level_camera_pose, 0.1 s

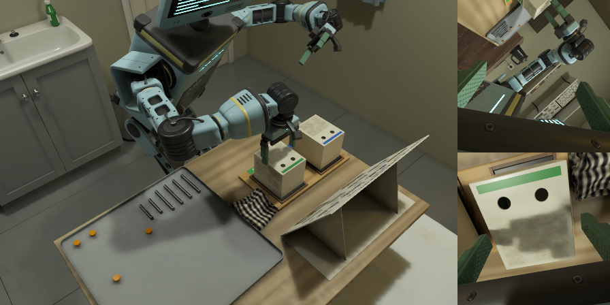R 124 871 902, 0 100 0, -77 1 -64, 110. L 276 775 1324, -52 20 -83, 38 -81 -44, 110. Base. Camera 1029, -3 69 72, 100 4 0
R531718475500600500423501436110 L569694581448520417538419456110 B500500500

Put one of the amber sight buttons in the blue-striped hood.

R523712472500600500423500436101
